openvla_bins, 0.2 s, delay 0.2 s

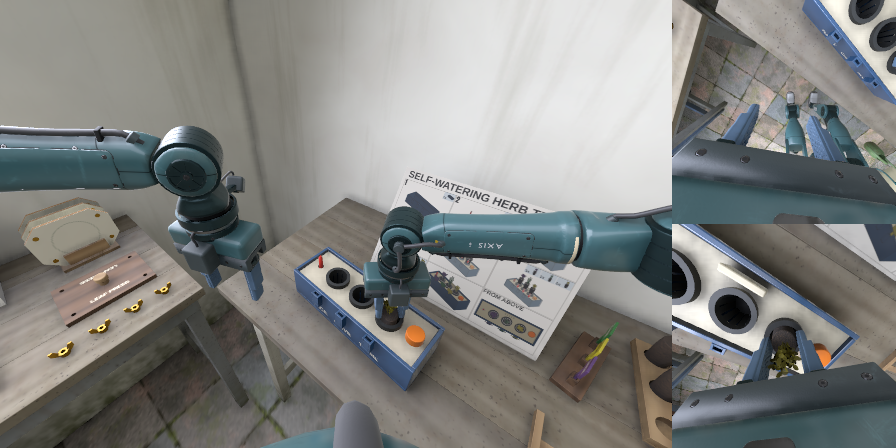R 109 176 534, 3 79 61, 100 -2 -2, 35. L -159 95 414, -1 78 63, 95 20 -23, 67. Base. Head 4 38. Camera 573, 0 -79 -62

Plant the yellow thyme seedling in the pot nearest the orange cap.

128 129 129 128 128 128 141 128 128 128 128 128 128 157 128 128 128 128 128
